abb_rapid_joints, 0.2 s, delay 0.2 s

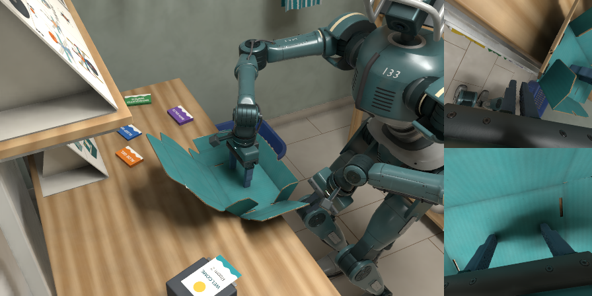R joints 87 16 -92 79 -97 85 -118, 525 -38 876, 8 0 -100, 2 -100 0, 79. L joints 97 66 -109 126 -99 48 -99, 420 172 890, 30 -42 -86, 24 -84 49, 8. Torso joints 343. Base. Camera 996 892 1840, -31 -70 -64, -91 42 -2
T_ROB_R: MoveAbsJ [86.7,15.9,-91.6,78.6,-96.8,84.8,-118.2], vmax, fine, tool0;
T_ROB_R: g_MoveTo 79.3;
T_ROB_L: MoveAbsJ [97.1,65.7,-108.6,125.9,-99.2,47.7,-99.2], vmax, fine, tool0;
T_ROB_L: g_MoveTo 8.4;
Set_torso [342.7];
Set_base [0.0,0.0,0.0];

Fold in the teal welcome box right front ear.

T_ROB_R: MoveAbsJ [92.2,19.8,-87.6,84.3,-92.7,89.5,-115.7], vmax, fine, tool0;
T_ROB_R: g_MoveTo 38.1;
T_ROB_L: MoveAbsJ [109.7,52.0,-102.7,127.8,-98.0,67.0,-84.4], vmax, fine, tool0;
T_ROB_L: g_MoveTo 61.9;
Set_torso [344.4];
Set_base [0.1,0.0,0.0];
